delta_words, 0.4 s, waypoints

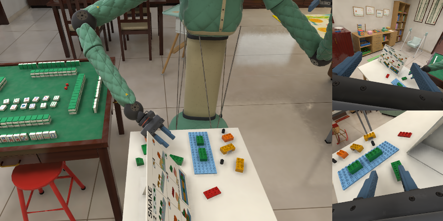R 11 781 776, 76 49 -43, -49 0 -87, 47. L 559 249 877, -68 15 -72, -71 11 70, 110. Camera 852, 0 62 79, 100 0 0

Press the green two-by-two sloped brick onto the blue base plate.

R left 70 up 1 near 26 tipaway 2 ccw 27 tipleft 4 open 3 L right 0 tipaway 0
